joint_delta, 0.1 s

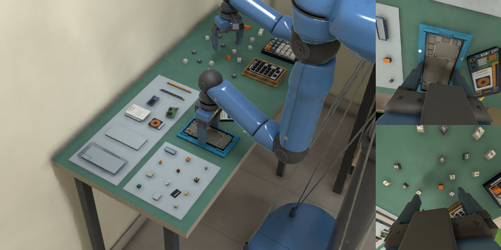R joints 2 26 78 0 -104 28, 589 -235 967, 0 0 -100, -50 -87 0, 94. L joints -9 -5 111 0 -106 13, 395 166 921, 0 0 -100, 8 -100 0, 74. Torso joints 794. Base. Camera -253 1144 2128, 42 -57 -71, -80 -60 0

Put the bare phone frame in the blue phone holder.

L499500502499498500513 B500500500
